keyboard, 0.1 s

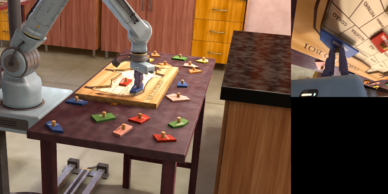R -4 519 1565, 0 100 0, -60 0 80, 11. Base. Camera 575, 2 35 94, 100 -5 0

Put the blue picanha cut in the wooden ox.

> a1 f3 w1 x3
